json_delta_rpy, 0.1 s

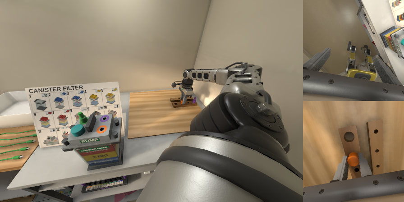R 247 -678 49, 0 0 -100, 71 -70 0, 25. L 362 178 417, 0 0 -100, 0 -100 0, 110. Base. Head -54 38. Camera 91 -70 505, 46 -64 -61, -81 -59 0

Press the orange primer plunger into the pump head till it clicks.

{"right": {"position": {"x": 0.4, "y": 0.3, "z": 6.9}, "grip": 0.14}}
